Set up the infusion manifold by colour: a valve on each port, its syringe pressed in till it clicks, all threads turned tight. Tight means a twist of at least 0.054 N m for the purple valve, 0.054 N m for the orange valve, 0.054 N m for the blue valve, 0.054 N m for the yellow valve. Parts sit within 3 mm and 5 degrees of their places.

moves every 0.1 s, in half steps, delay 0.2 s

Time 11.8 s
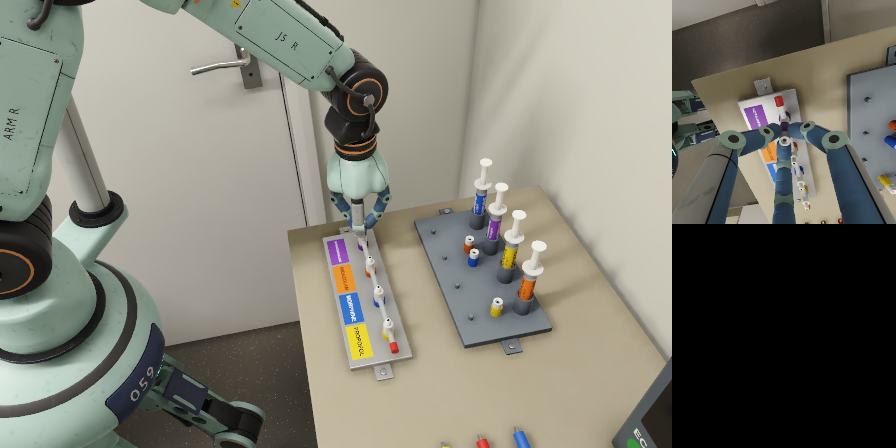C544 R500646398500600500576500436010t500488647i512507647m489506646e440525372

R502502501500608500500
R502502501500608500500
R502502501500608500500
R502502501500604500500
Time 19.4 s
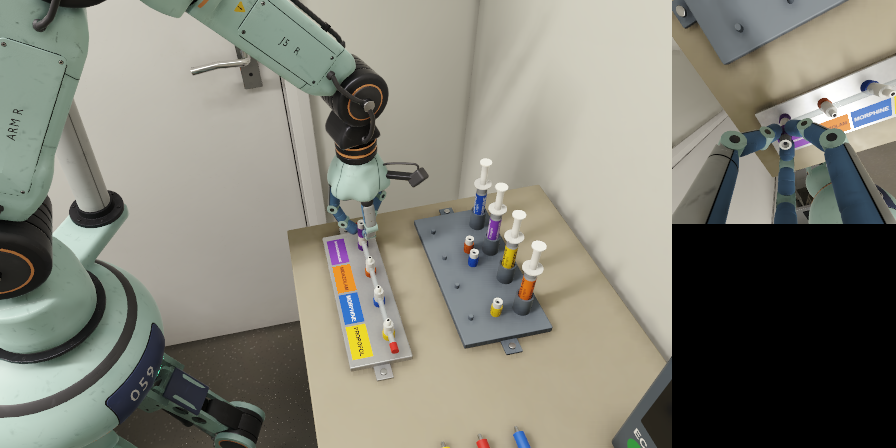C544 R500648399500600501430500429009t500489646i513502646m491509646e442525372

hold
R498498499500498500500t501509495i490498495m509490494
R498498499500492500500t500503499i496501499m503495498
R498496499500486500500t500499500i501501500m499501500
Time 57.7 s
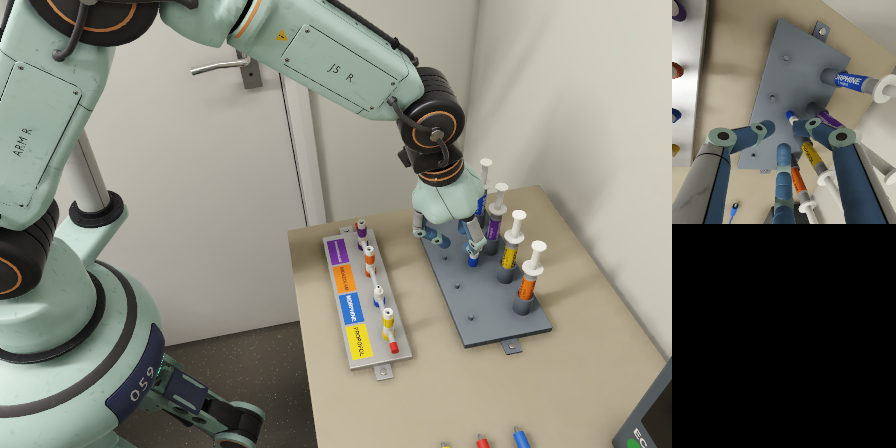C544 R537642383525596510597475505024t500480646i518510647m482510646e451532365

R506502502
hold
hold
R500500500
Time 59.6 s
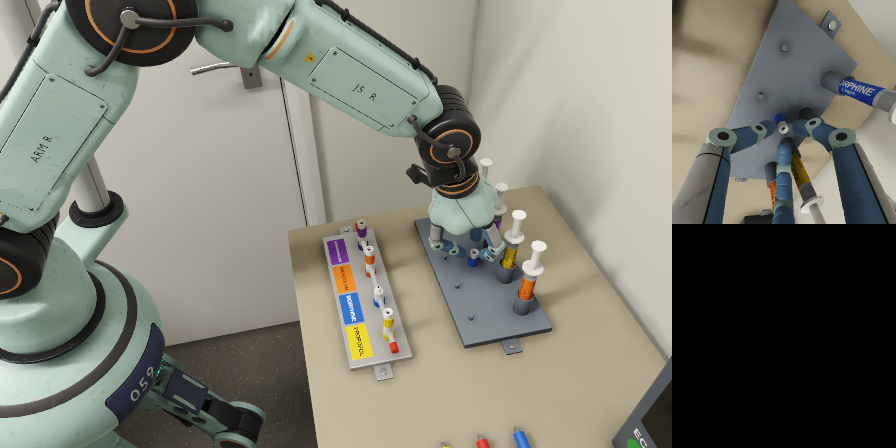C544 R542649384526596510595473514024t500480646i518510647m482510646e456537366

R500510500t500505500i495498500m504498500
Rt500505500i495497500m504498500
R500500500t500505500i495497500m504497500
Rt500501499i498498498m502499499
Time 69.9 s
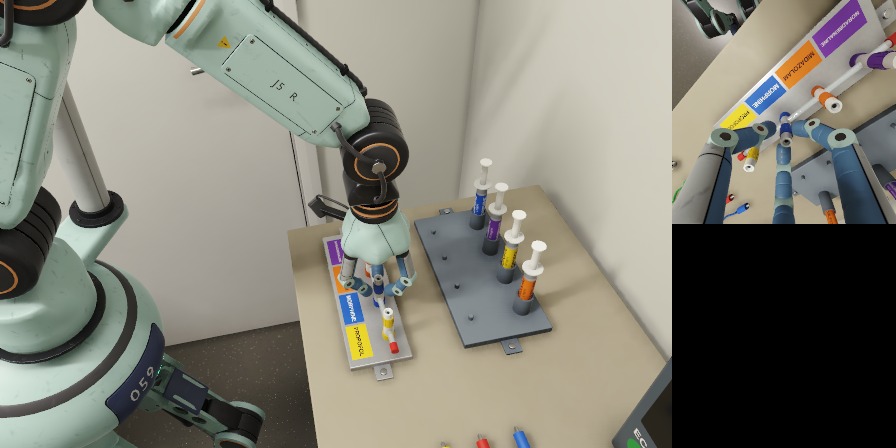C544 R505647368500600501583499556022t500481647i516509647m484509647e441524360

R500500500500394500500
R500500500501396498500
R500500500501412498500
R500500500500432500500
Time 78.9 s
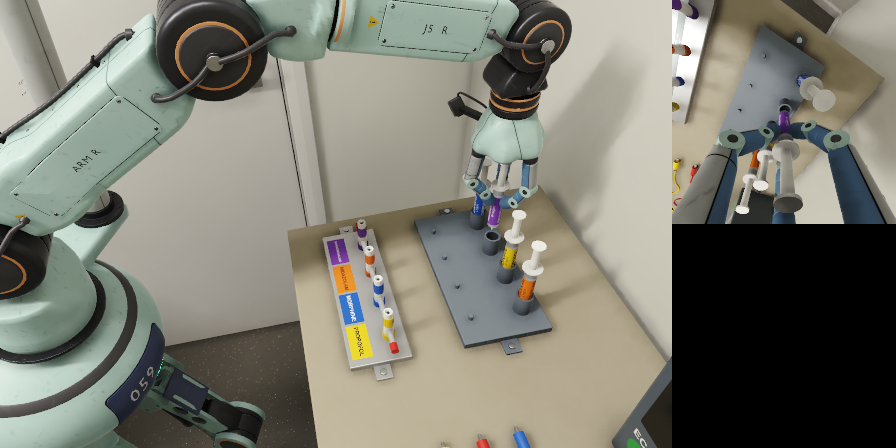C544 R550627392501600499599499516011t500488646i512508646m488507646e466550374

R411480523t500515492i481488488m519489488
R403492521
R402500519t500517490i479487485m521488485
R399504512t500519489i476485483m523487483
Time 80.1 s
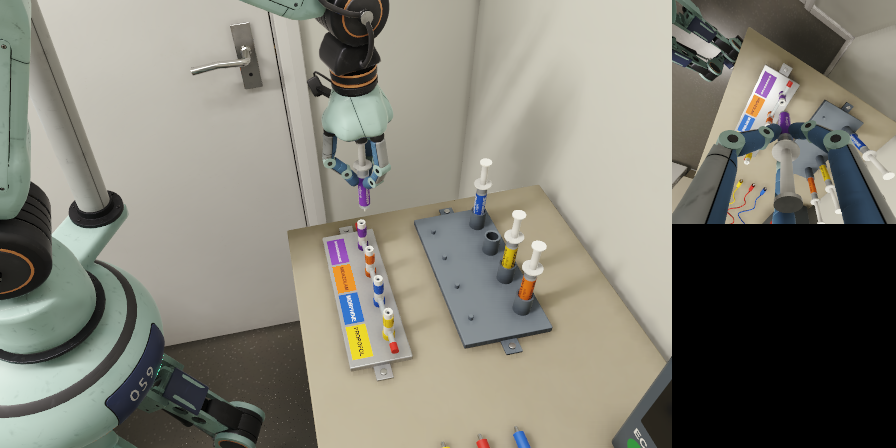C544 R501620397501600499599499516010t500488646i512507646m489506646e429518367

hold
hold
hold
hold
R498508501501500498500
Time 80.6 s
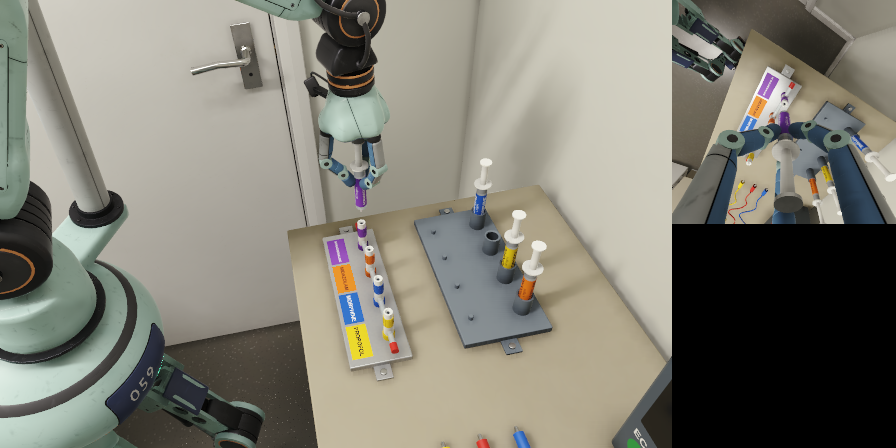C544 R500620397501600499599499516011t500488646i513507646m489506646e428517367

R497516503503500497500
R497520503503500497500
R498522501
R498522501
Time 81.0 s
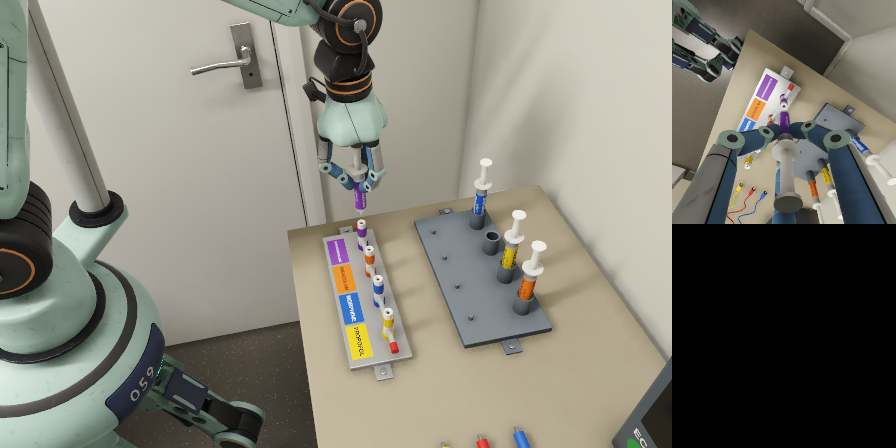C544 R500622398502600501599498516011t500488646i513507646m489506646e428517367

R499518502
R500514500
R500512500
R500514500
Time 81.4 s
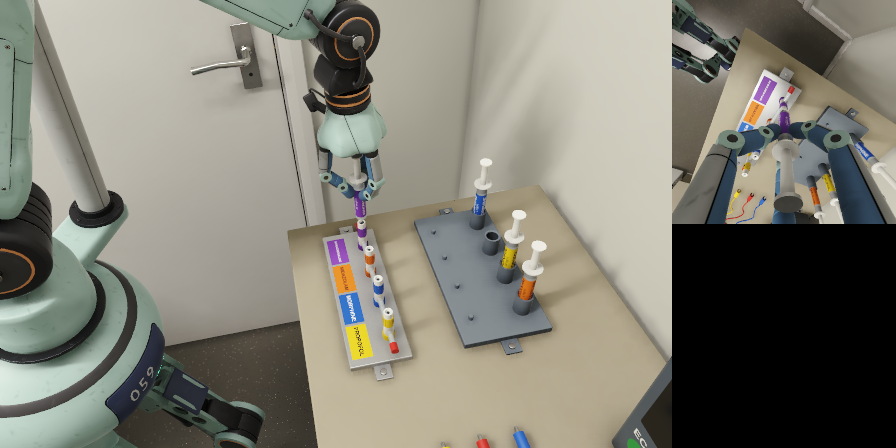C544 R500627398503600501599497516011t500488646i513507646m489506646e430518368

R500518500
R500520500
R500524500t500516491i480487487m519489487
R500530500t500518490i477487485m522487485
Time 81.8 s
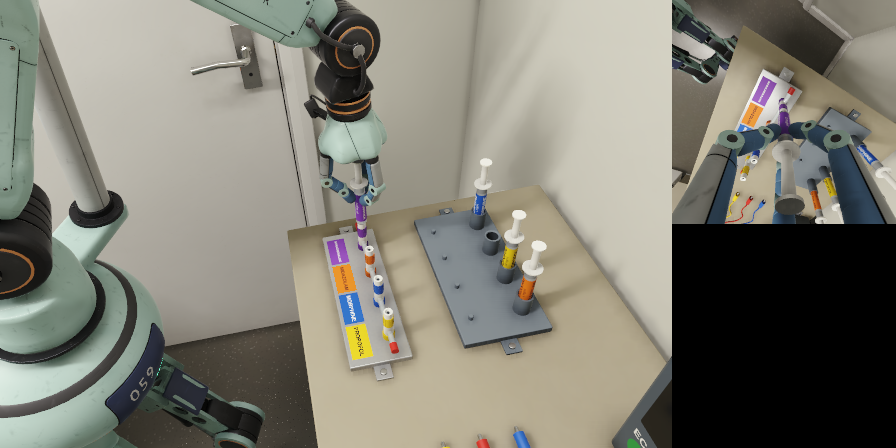C544 R500629398503600501599497516010t500488646i513507646m489506646e431519368

R500536500t500519489i475485483m524486483
R500536500
R500538500
R500538500
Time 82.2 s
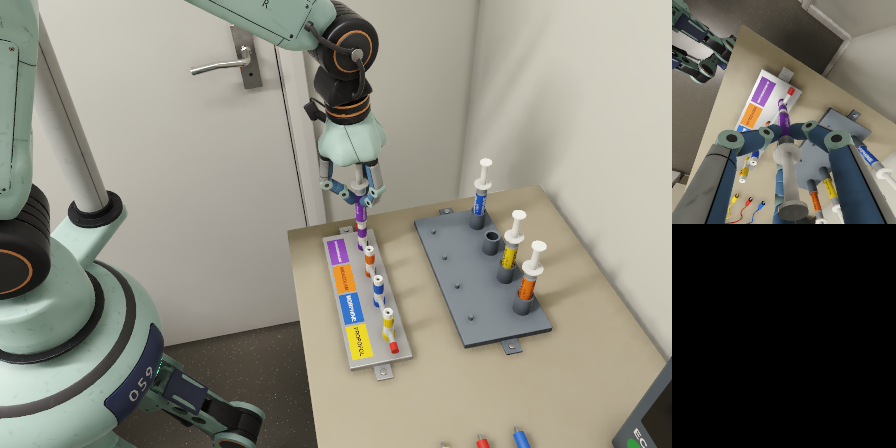C544 R500630398504600501599496515010t500489645i512508645m489507644e432519368

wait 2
R500530500
R500520500
R500510500
R500502500
R500496500
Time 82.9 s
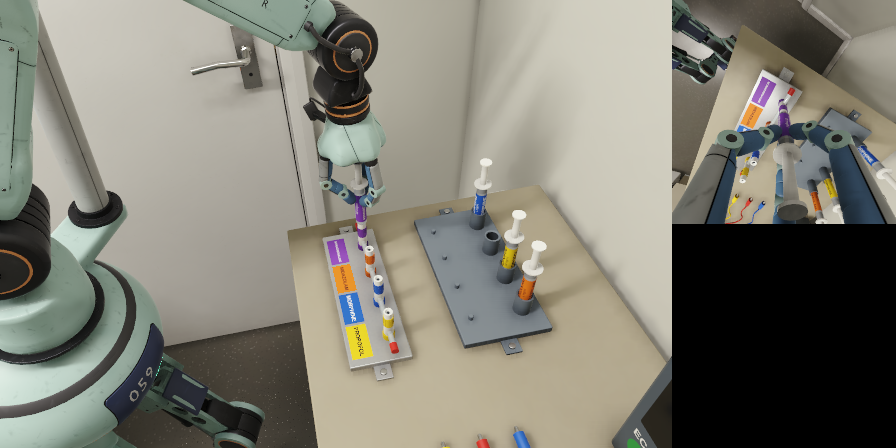C544 R500630398504600501599496515010t500489645i512508645m489507644e431519368

R500494500
R500494500t500517491i478487486m522488486
Rt500519489i476486483m523487484
Rt500520488i475486482m524486483
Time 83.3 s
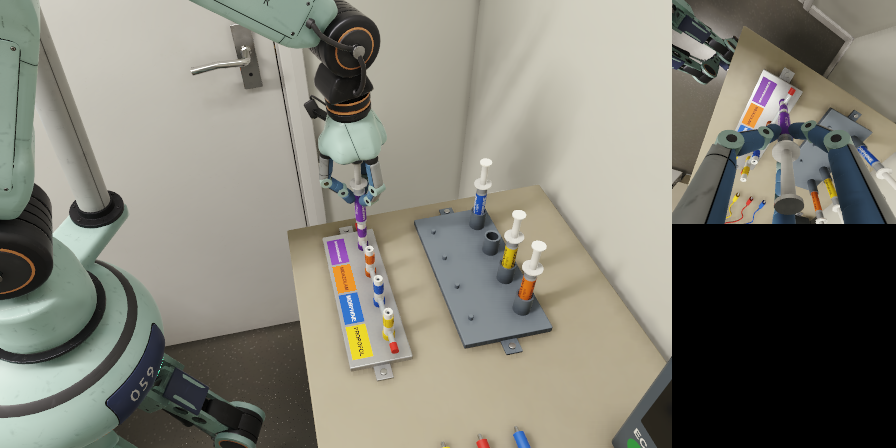C544 R500629398503600501599497516010t500488646i512507646m489506645e431519368

hold
Rt500515492i480489488m519489488
R500498500t500505498i493496497m507496497
Rt500499500i501500500m499501500
Rt500497500i503501500m497502500
R500496500t500495499i504502499m496502499
R500482500t500488500i509506500m490506500
R498464499i507505500m492505500
R498434499t500493501m494504501
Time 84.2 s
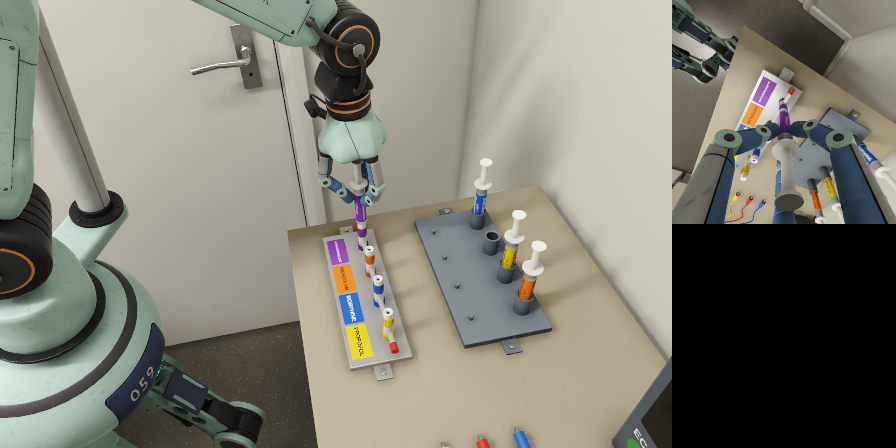C544 R500629398503600501599497516017t500484646i515509646m486508646e431518368

R502412499i502501500
R506412493
R515428483
R536454466498500501500
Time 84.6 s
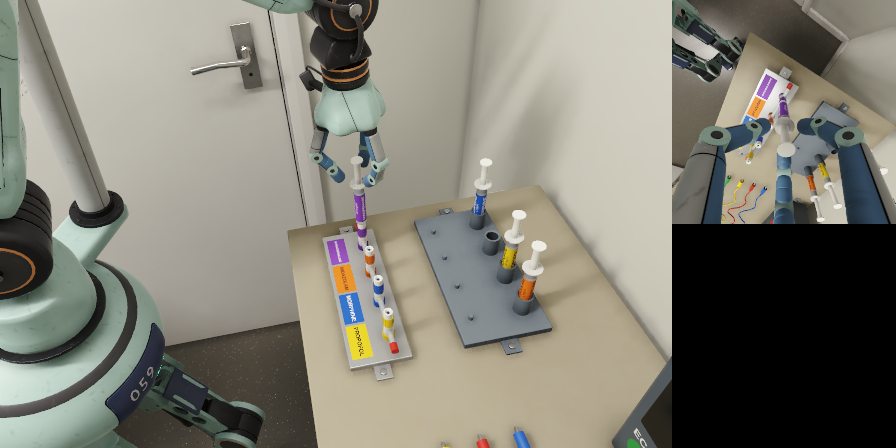C544 R500615398503600501599497516035t500474647i522513646m478513646e425516366

R555482451
R570506441499500502500
R574520433
R577526430
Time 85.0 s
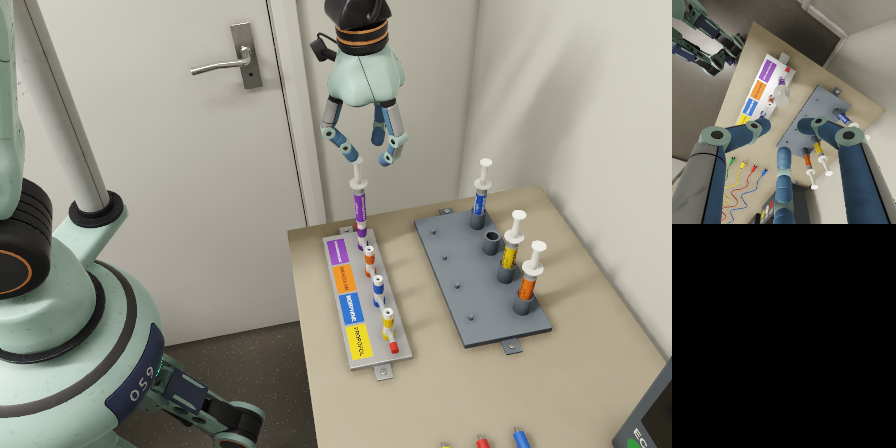C544 R507604391502600500599498516036t500474647i522513646m478513646e426516364

R577526430498500499500
R577526432
R580528435498500499500
R586530443
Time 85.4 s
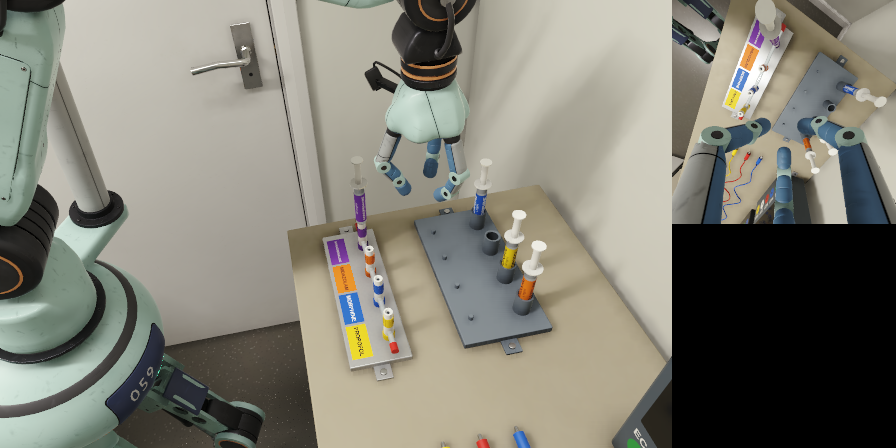C544 R524609376501600500599499516036t500474647i522513646m478513646e440523363

R591530455498500499500
R588526473
R582522487498500499500
R559516498
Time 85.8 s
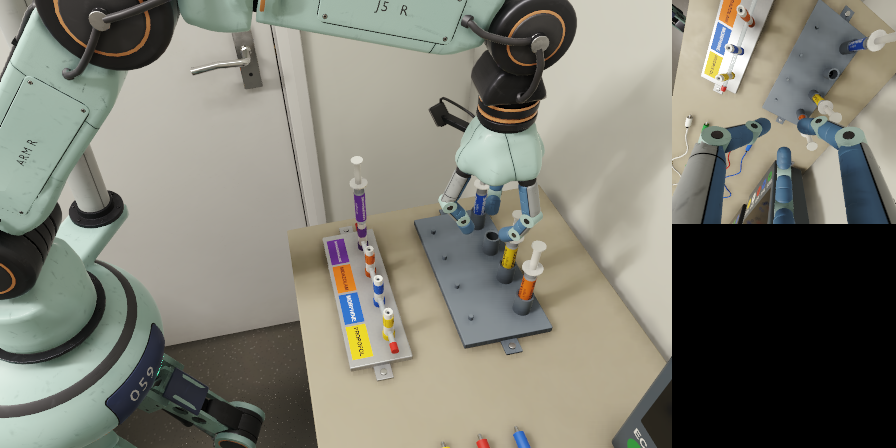C544 R542615363500600500599500516036t500474647i522513646m478513646e456537360

R535510501
R516502502
R508500502
hold
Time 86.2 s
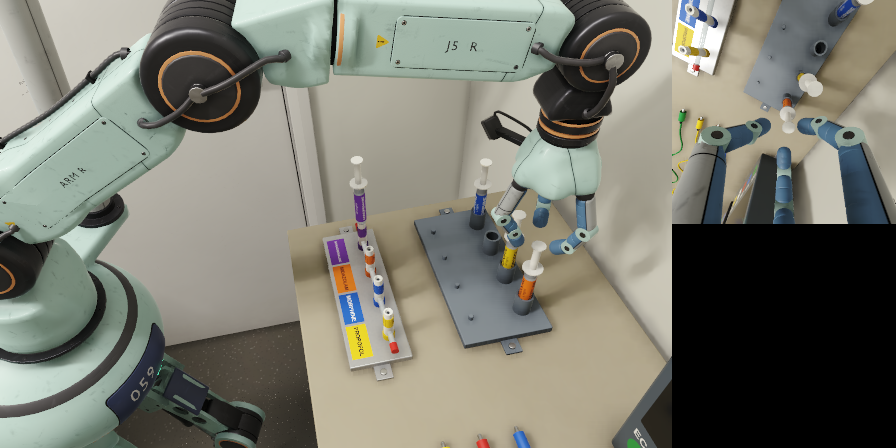C544 R556619362500600499599500516036t500474647i522513646m478513646e468552360

hold
hold
hold
hold
R500522500
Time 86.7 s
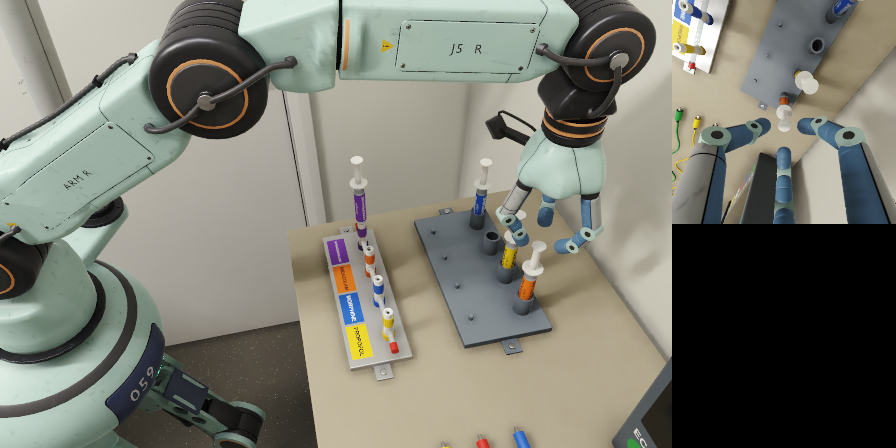C544 R557619362500600499599500516036t500474647i522513646m478513646e469553361

R500548500
R500566500
R500572500t500505500i496498500m504498500
R500564500
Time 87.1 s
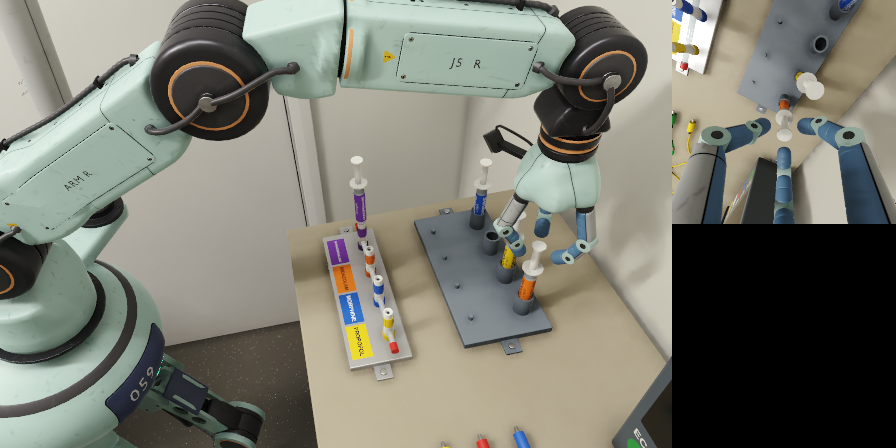C544 R556624362500600499599500516036t500474647i522513646m478513646e469554361

R500554500t500505500i496498500m504497500
R500538500t500505500i496498500m504497500
R500522500t500505500i496498500m504497500
R500508500t500505500i496497500m504498500
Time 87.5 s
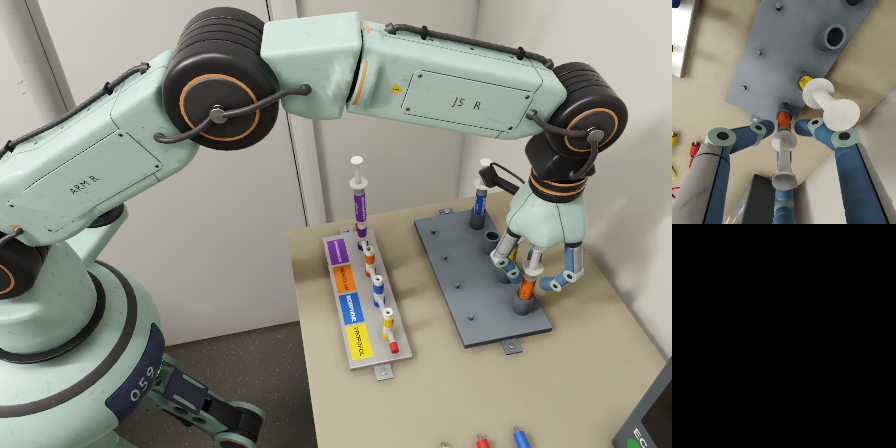C544 R556639362500600499599500516027t500479647i519511646m482511647e471557361

Rt500505500i496497500m504498500
Rt500505500i496497500m504498500
Rt500505500i496498500m504498500
R500498500t500500499i501500500m502499500
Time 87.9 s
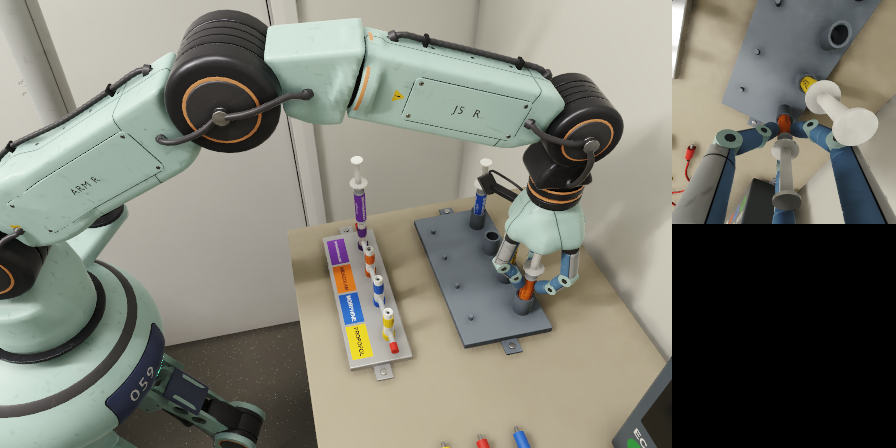C544 R556641362501600499599500516016t500486647i514508647m486508647e471557360

R500480500t500508495i490494494m510494494
R499458502t500516491i480488487m519488487
R497436503i480488487m519489487
R490426506i482489489m517490489
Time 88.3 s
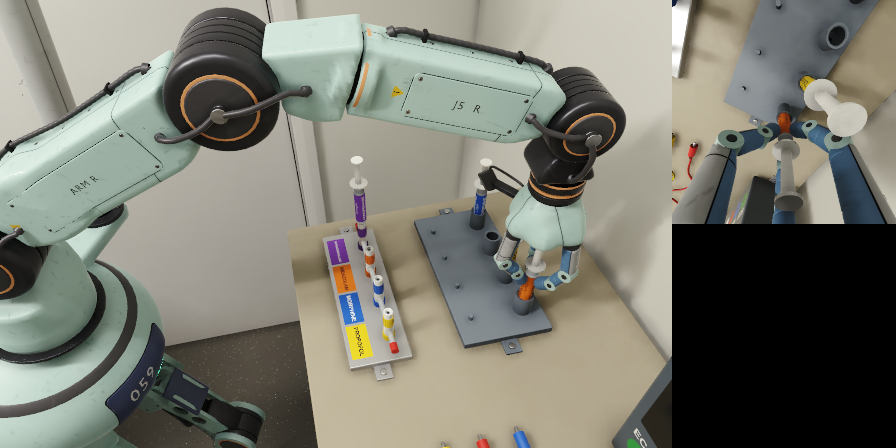C544 R556638362500600499599500516012t500487646i513508646m488507646e471557360

R477434514
R462446525
R444462537
R429478547
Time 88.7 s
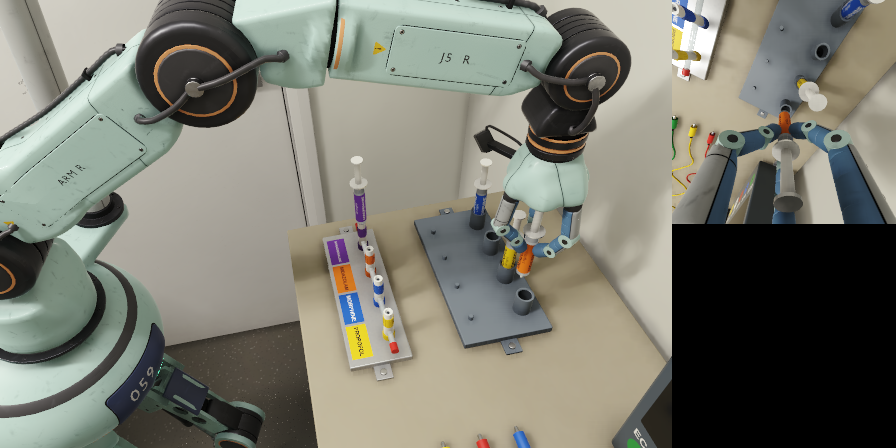C544 R554625363501600499599499516011t500488646i513508646m488507646e467550361

R422490551
R419498552t500516492i480488487m520488487
R414502547t500518490i477486484m522487484
R412502540t500520488i475485482m524486482
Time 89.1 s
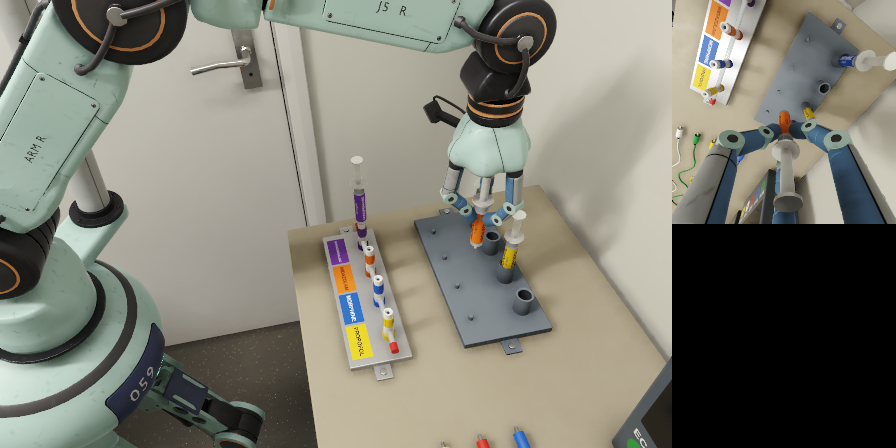C544 R540619373501600499599499516011t500488646i513508646m488507646e455535364

R407502530
R408504518
R415504508
R428502499
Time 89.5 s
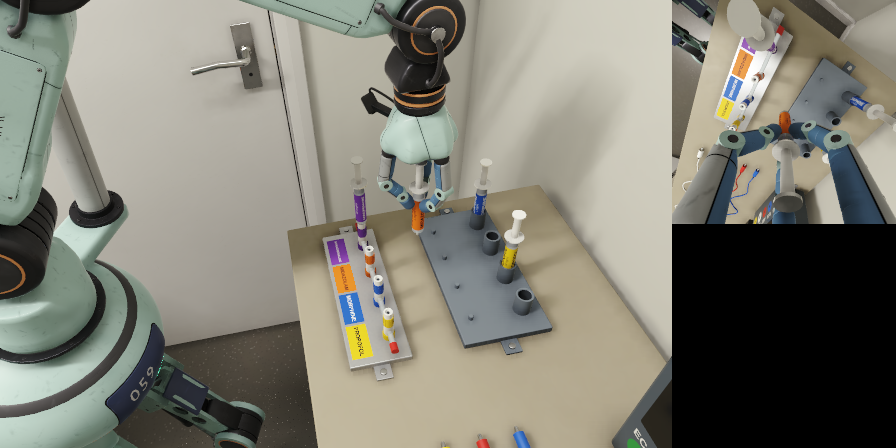C544 R520619382501600499599499516010t500488646i512508646m489507646e440524365

R454502495
R474502497t500514492i482488488m518489488
R488500499t500513493i482489489m517490489
R494500498
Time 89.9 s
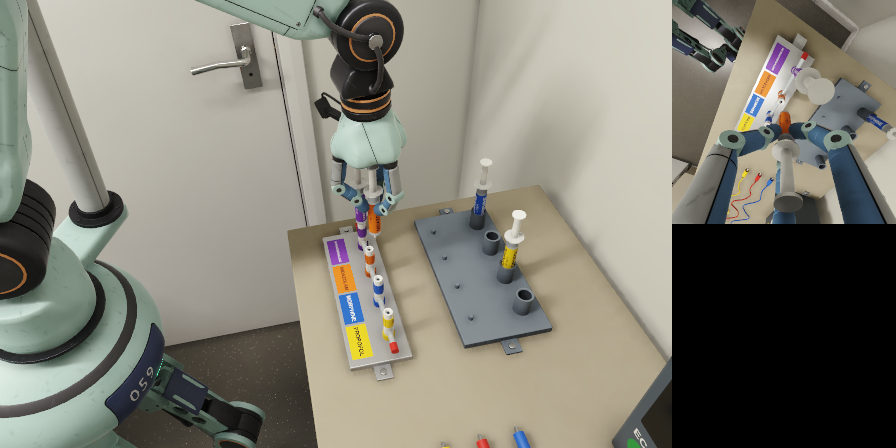C544 R504620383501600499599499516010t500488646i512508646m489507646e429517363

Rt500514493
hold
hold
hold
hold
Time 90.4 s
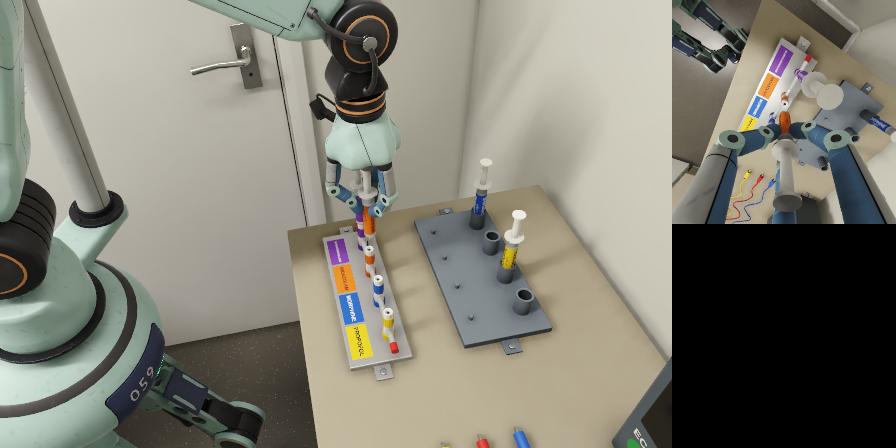C544 R503620382501600499599500516011t500488646i513507646m489507646e428517363

R499506502502500501500
R498514501502500499500
R498522501502500499500
R498524501
R498522501
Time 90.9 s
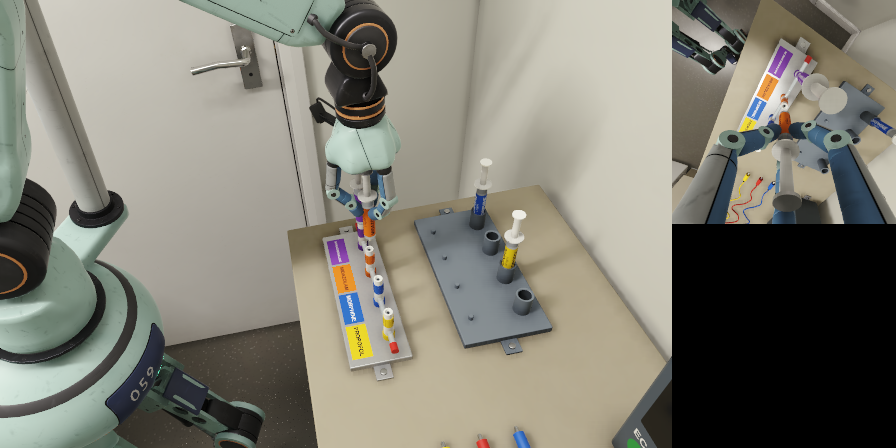C544 R502622383501600500599499516011t500488646i513507646m489507646e428517363

R499516502
R500514500
R500514500
R500516500
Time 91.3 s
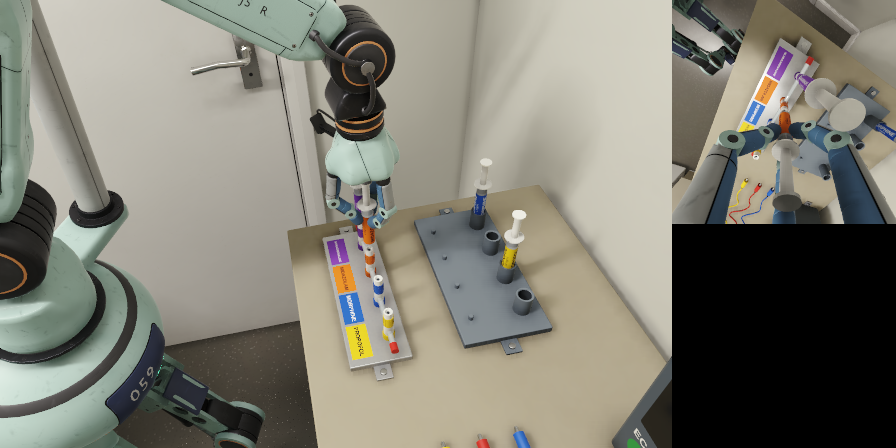C544 R502627383501600501599499516011t500488646i513507646m489507646e430518363

R500516500
R500518500
R500524500t500516491i480487486m519489487
R500530500t500518490i477487485m522487485
